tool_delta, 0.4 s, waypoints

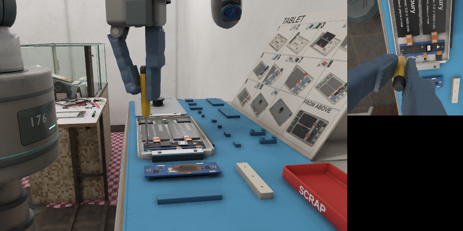R -39 82 451, 0 100 0, 96 1 -27, 12. Base. Camera 203, 0 26 97, 100 0 0

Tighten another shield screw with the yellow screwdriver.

R501500496500499500491 B500500500
